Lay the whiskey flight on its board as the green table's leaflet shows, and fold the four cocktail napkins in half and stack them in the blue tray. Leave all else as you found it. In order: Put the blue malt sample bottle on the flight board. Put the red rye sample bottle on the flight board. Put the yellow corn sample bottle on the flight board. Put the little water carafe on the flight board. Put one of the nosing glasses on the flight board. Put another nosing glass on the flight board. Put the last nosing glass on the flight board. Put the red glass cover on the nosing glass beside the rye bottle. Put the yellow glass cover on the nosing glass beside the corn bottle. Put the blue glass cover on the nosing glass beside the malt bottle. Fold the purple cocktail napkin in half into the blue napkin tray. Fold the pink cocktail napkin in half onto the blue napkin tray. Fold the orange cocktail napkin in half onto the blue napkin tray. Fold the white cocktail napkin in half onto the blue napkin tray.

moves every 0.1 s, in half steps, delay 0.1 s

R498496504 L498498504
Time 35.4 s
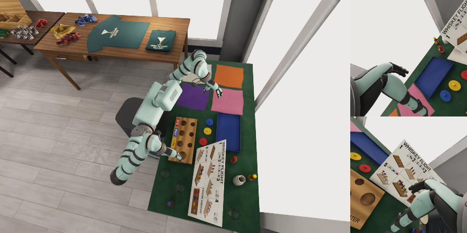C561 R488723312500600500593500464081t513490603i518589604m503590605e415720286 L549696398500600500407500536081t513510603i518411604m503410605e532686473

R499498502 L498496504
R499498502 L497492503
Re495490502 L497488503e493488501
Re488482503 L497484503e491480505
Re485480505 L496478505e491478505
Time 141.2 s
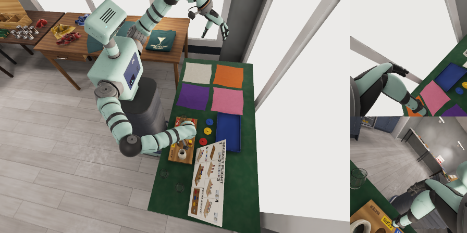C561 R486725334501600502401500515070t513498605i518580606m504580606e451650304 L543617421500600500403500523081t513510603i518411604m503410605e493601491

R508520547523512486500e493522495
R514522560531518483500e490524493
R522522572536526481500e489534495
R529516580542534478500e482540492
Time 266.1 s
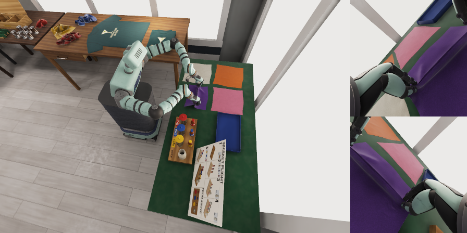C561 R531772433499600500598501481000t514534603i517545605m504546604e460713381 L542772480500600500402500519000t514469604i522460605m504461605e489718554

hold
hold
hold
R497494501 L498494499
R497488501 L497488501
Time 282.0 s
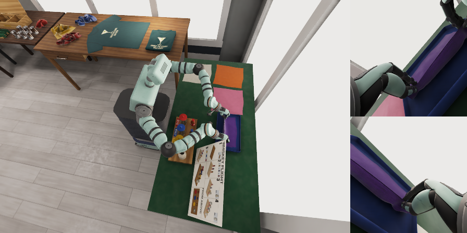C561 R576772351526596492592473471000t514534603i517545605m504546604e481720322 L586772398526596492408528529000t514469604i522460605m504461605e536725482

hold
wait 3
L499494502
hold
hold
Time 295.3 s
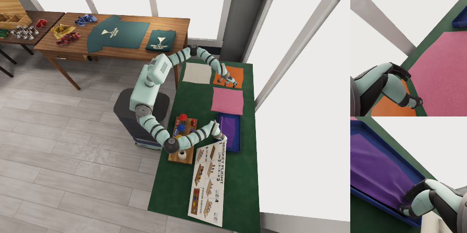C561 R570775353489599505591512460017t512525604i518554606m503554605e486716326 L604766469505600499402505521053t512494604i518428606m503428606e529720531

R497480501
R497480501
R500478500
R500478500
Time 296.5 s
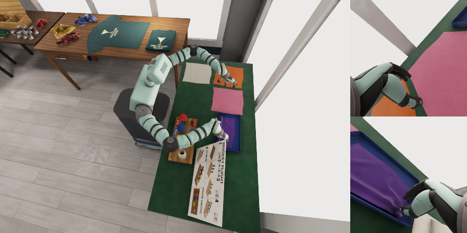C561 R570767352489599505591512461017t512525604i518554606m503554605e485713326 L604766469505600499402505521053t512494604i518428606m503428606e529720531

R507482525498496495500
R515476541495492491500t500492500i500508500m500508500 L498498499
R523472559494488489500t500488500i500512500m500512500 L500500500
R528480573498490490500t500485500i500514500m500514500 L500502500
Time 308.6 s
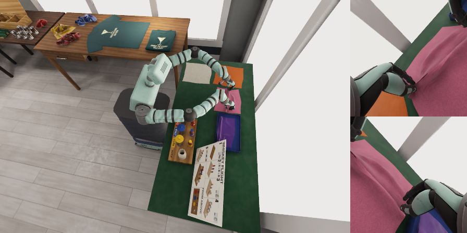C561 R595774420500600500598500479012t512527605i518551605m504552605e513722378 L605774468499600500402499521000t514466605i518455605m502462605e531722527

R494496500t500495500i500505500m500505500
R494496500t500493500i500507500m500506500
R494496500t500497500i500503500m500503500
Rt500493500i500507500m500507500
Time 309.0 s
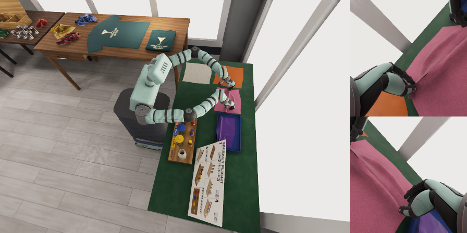C561 R595774420500600500598500479025t513521605i518558605m504558605e513722378 L605774468500600500402499521000t514466605i518455605m502462605e531722527

R494498498t500496500i500503500m500503500
Rt500492500i500507500m500507500
hold
R496496500t500496500
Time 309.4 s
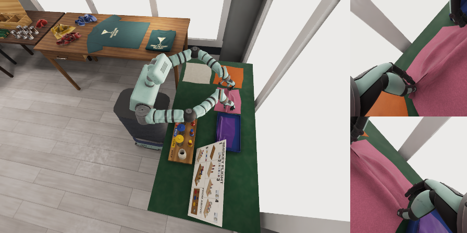C561 R594774420500600500598500479037t512515605i518564605m504564605e513722377 L605774468500600500402499521000t514466605i518455605m502462605e531722527

hold
R496496498
hold
R496500498
R496502498
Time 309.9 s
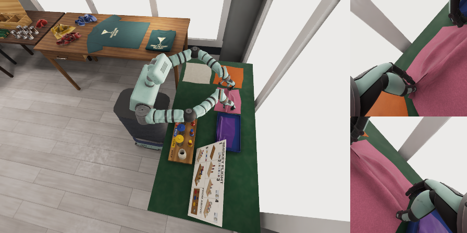C561 R594774420500600500598500479042t512512605i518566605m504567605e513722377 L605774468500600500402500521000t514466605i518455605m502462605e531722527

R496506498
R494508498
R494508498
R496506498 L496496498
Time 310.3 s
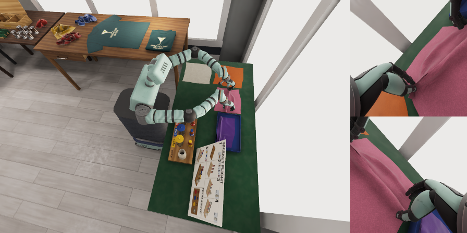C561 R594776420500600500598500479042t512512605i518566605m504567605e513723377 L605774468500600500402499521000t514466605i518455605m502462605e531722527

hold
R496500498
hold
hold
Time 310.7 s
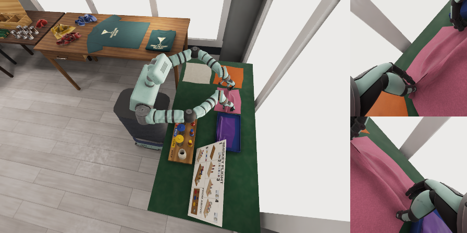C561 R594777420500600500598500479042t512512605i518566605m504567605e513724377 L605774468500600500402500521000t514466605i518455605m502462605e531722527

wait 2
R496498498
R496500500
R496502500502500501500
R498504499
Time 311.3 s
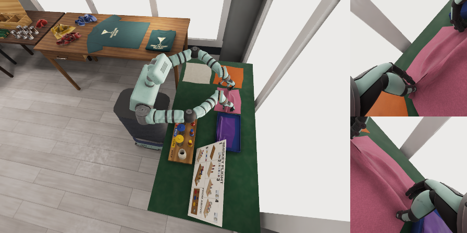C561 R594778421500600500598500479042t512512605i518566605m504567605e513724377 L605774468500600500402500521000t514466605i518455605m502462605e531722527

R498504499
hold
hold
R496500498
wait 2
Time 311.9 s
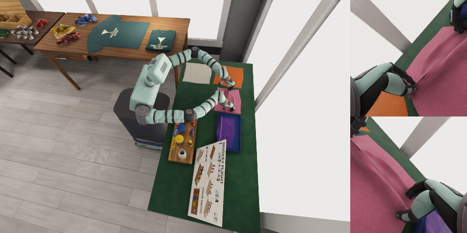C561 R594779421500600501598500479042t512512605i518566605m504567605e513725378 L605774468500600500402500521000t514466605i518455605m502462605e531722527

hold
Rt500497500i500503500m500503500
Rt500496500i500504500m500504500
Ri500504500
Rt501497500i500504500m500504501
Rt501495500i500506500m500506501
Rt501495500
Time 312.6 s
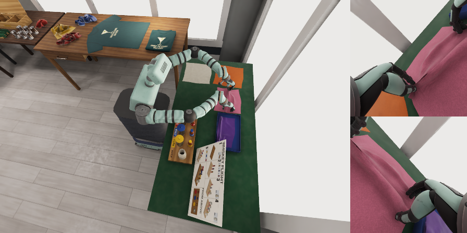C561 R594779421500600501598500479048t512509605i518569605m503569605e513725378 L605774468500600500402500521000t514466605i518455605m502462605e531722527

Rt500498500i500502500m500506501
R496500498i500499500m500506501
Rt500499500i500501500m500509500
Rm500509500
Rt500496500i500504500m500511500
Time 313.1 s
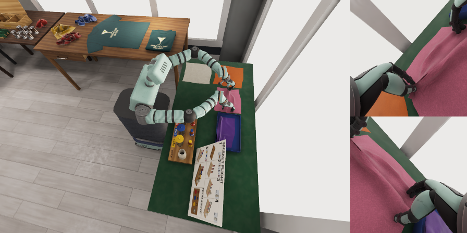C561 R594779421500600500598500479056t513505605i518574605m503574605e513725378 L605774468500600500402500521000t514466605i518455605m502462605e531722527

Rm500509500
hold
hold
Rt500497500i500503500m500506500
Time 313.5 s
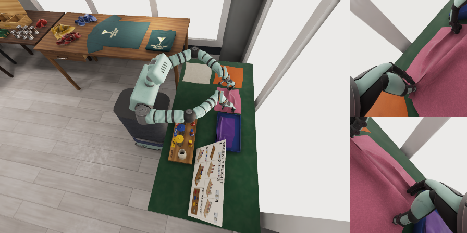C561 R594779421500600500598500479065t513502605i518577605m503582605e513725378 L605774468500600500402500521000t514466605i518455605m502462605e531722527

Rm500505500
Rt500495500i500505500m500507500
Rm500505500
Rt500497500m500503500
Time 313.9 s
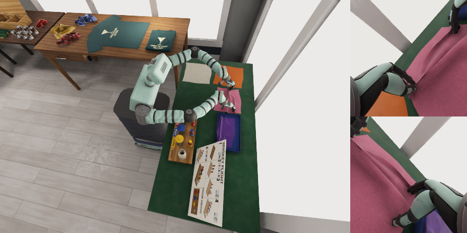C561 R594779421500600500598500479075t513497605i518583605m504587605e513725378 L605774468500600500402500521000t514466605i518455605m502462605e531722527

Rt500498500m500501500
Rt499500500m500501500
Rt500506501i500496501m500498501
Rt500513501i500492501m500495501
R497498497500500504500t500518501i500489501m500493501
R499496497501500509500
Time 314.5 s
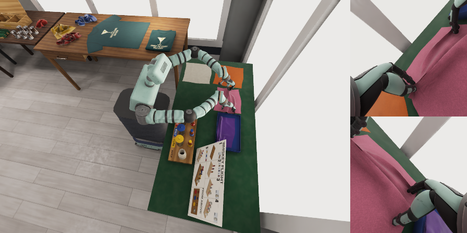C561 R594779421499600501598501479062t513506606i518576606m504586605e513725378 L605774468500600500402500521000t514466605i518455605m502462605e531722527

R501496498502500510500t500510499i500493500m500493500
R501496498504500510500t500486499i500508499m500497500
R499496497503500512500t500486499i500507499m500496500
R502496496502500512500t500490499i500505499m500493500
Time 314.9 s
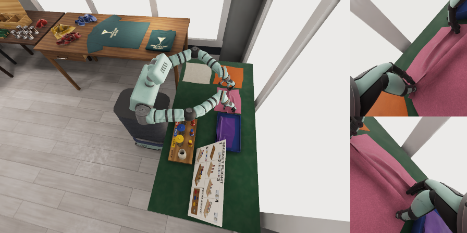C561 R595778420491600502597509479063t513504606i518578606m504582605e513726383 L605774468500600501402500521000t514466605i518455605m502462605e531722527

R502498496501500507500i500498499m500494500
R499498497502500505500t500501500i500499500m500499500
R500498496t500500499i500499500m500498501
R500500496t500499500i500499500m500499500
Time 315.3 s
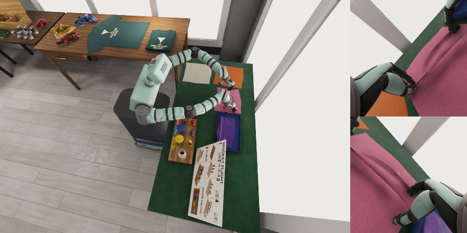C561 R597778420487599503597513479062t513503605i518577606m504577605e513727388 L605774468500600501402500521000t514466605i518455605m502462605e531722527

R499500497t500505500i500496500m500498500
R497502497499500497500t500502500i500499500m500498500
R497502497499500493500t500504500i500497500m500497501
R494502498498500490500t500503500i500497500m500498500
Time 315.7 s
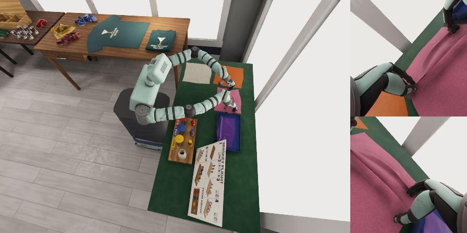C561 R598778420490599502597510479056t513505605i518573605m504573605e513727388 L605774468500600500402500521000t514466605i518455605m502462605e531722527

R493502497498500488500t500510500i500493500m500496500
R492502499498500488500t500501500i500499500m500499500
R492502499499500491500
R492502499500500496500i500502500e499498497
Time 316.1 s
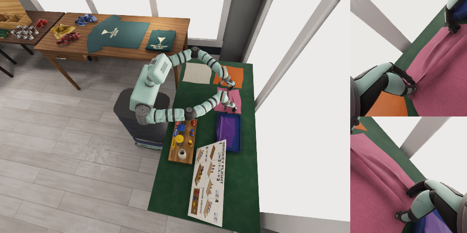C561 R598779420499600501598502479050t513509605i518571605m504572605e513726382 L605774468500600500402500521000t514466605i518455605m502462605e531722527

R494502498499500497500
hold
hold
hold
Rt500502500i500498500m500497501
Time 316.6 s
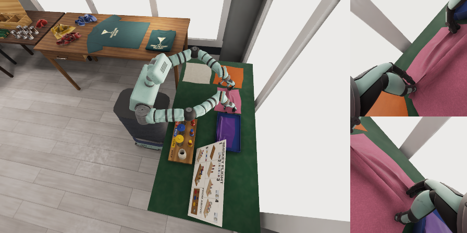C561 R597779420500600500598500479052t513508605i518571605m504572605e513725381 L605774468500600500402500521000t514466605i518455605m502462605e531722527

R494500498t500504500m500499500
Rt500510499i500494500m500496500
Rt501516498i500490499m500493499
Rt501517498i500489499m500493500
Rt501514497i500488498m500492499
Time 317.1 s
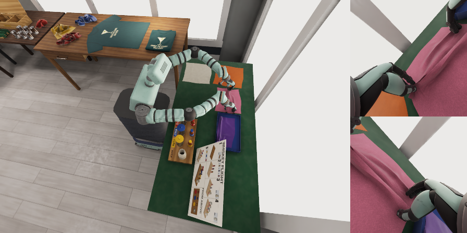C561 R597779420500600500598500479032t513521603i518564605m504567605e513725381 L605774468500600501402499521000t514466605i518455605m502462605e531722527

Rt500507499m500493500
Rt500501500i500495500
Rt499498501
R494498500t499496501i500501501
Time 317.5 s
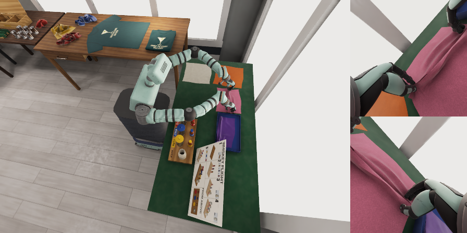C561 R597779420500600500598500479020t514527603i518556604m504561604e513725381 L605774468500600500402500521000t514466605i518455605m502462605e531722527

Rt499493502i500503501m500499501
Rm500498501
Rt500498501i500500501
Rt500502500m499500500
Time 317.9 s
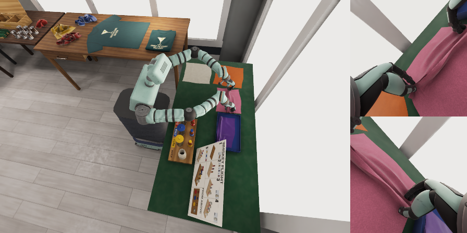C561 R597779420500600500598500479026t513521604i518558605m504561605e513725381 L605774468500600500402500521000t514466605i518455605m502462605e531722527

Rt501509498i500495499m500497499
Rt501515496i500491497m500495498
Rt501514496i500490497m500495499
hold
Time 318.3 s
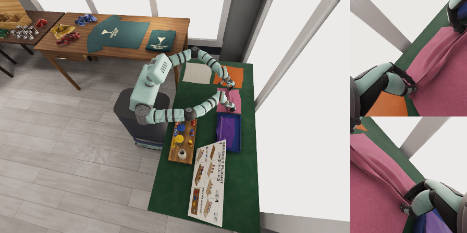C561 R597779420500600500598500479008t514534601i518551603m504557604e513725381 L605774468500600501402499521000t514466605i518455605m502462605e531722527

Rt500502500i500498500
Rt500497502i500501501
R494496498t500496502m500500501
Rt500495502i500502501
hold
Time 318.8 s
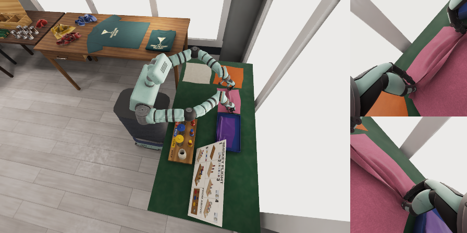C561 R597779420500600500598500479007t514533602i518550604m503555604e513725381 L605774468500600500402500521000t514466605i518455605m502462605e531722527

Rt499497501
Rt499497501
Ri500501501
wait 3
R496500498
Rt500501500
Rt500505499i500497499m500498500
Rt501511496i500494498m500496499
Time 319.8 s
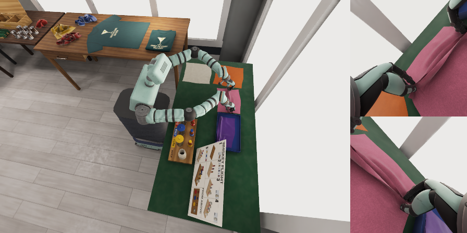C561 R597779420500600500598500479011t513529604i518551605m503555605e513725381 L605774468500600500402500521000t514466605i518455605m502462605e531722527

Rt501514495i500491497m500495499
hold
Rm500497499
Ri499493498
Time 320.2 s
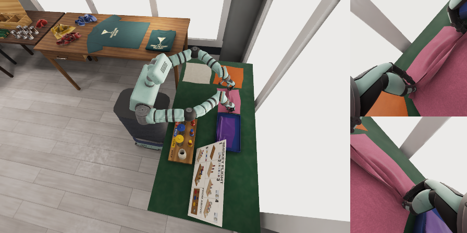C561 R597779420500600500598500479000t513537602i518548604m503550604e513725381 L605774468500600501402500521000t514466605i518455605m502462605e531722527

Rt501508497
Rm500498500
hold
Rt502509497m500498500
Ri500492497
Rm500498499
Rt502510496i500491497m500497499
R496498498
R496494498
R496488498t501510496
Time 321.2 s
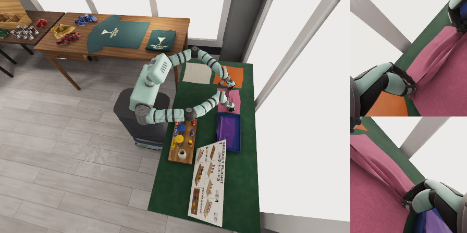C561 R597779420500600500598501479000t513537602i518548605m503548604e513725381 L605774468500600501402499521000t514466605i518455605m502462605e531722527

R494482498 L496496498498500499500
R494480498
R494480498
R494478498 L498492499
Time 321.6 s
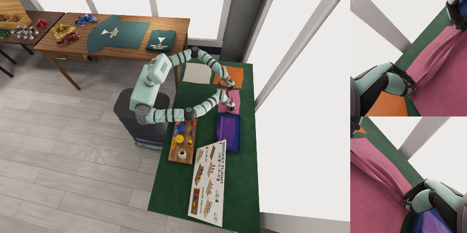C561 R597776420500600500598500479000t513537602i518548605m503548604e513723380 L605774467500600500402500521000t514466605i518455605m502462605e531722527

R496478498 L498488499
R496476498 L498480499
R494472498 L496474498
R494470498 L496472498
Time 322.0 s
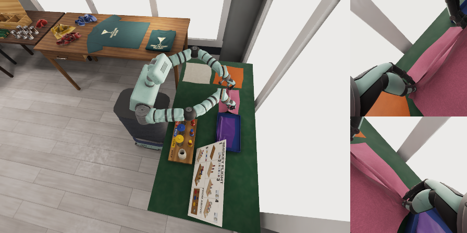C561 R597771420500600500598500479000t513537602i518548605m503548604e513721380 L605771468500600500402500521000t514466605i518455605m502462605e531721528

R494474498 L496474498
R494482498 L498480499
R496488498 L499486497
R496492498
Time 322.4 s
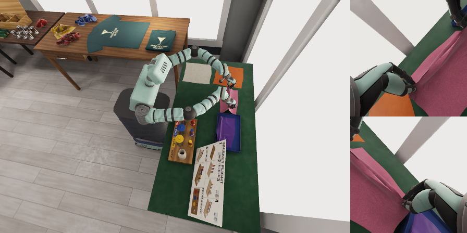C561 R596767420499600500598501479000t513537602i518548605m503548604e513719380 L605767467500600500402500521000t514466605i518455605m502462605e531719527

hold
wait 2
R496494498 L496492500
R496490498 L498490499
R496484500499500497500 L498484499501498498500
